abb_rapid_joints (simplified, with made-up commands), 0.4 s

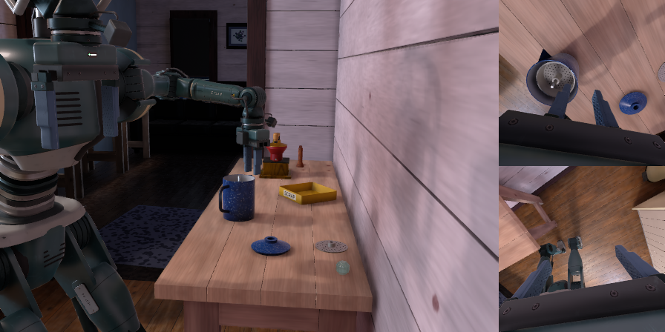R joints -14 129 35 123 -50 82 -133, 331 -252 364, 0 0 -100, 0 -100 0, 110. L joints 97 105 -103 115 -94 85 -115, 287 502 160, 1 0 -100, 82 -57 1, 38. Torso joints 382. Base. Camera 790 -777 460, -36 91 -21, 93 37 1
T_ROB_R: MoveAbsJ [-14.3,129.4,35.2,122.9,-49.7,81.9,-132.8], v10, fine, tool0;
T_ROB_R: g_MoveTo 110.0;
T_ROB_L: MoveAbsJ [97.2,105.4,-103.0,114.6,-94.1,84.8,-115.5], v10, fine, tool0;
T_ROB_L: g_MoveTo 38.1;
Set_torso [381.6];
Set_base [0.0,0.0,0.0];

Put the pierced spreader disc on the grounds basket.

T_ROB_L: MoveAbsJ [93.6,86.9,-104.1,104.6,-92.4,79.5,-110.1], v300, fine, tool0;
Set_base [-0.1,0.0,0.0];
